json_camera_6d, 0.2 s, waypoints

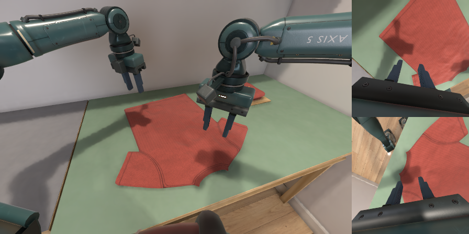R 106 30 376, -3 80 60, -87 -32 38, 42. L -150 -108 525, 8 73 68, 87 28 -40, 42. Base. Head 11 39. Camera 438, 0 -78 -63
{"right": {"position": [0.106, 0.030, 0.376], "rotation": [-0.493, 0.515, -0.701, -0.869, -0.316, 0.380], "gripper": 0.042}, "left": {"position": [-0.150, -0.108, 0.525], "rotation": [0.486, -0.622, 0.614, 0.870, 0.282, -0.404], "gripper": 0.042}, "base": [0.000, 0.000, 0.000], "head": [0.199, 0.682]}

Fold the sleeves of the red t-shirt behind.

{"right": {"position": [0.055, 0.036, 0.388], "rotation": [-0.568, 0.478, -0.670, -0.822, -0.370, 0.432], "gripper": 0.042}, "left": {"position": [-0.172, -0.109, 0.554], "rotation": [0.558, -0.617, 0.555, 0.823, 0.329, -0.463], "gripper": 0.042}, "base": [0.000, 0.000, 0.000], "head": [0.199, 0.682]}
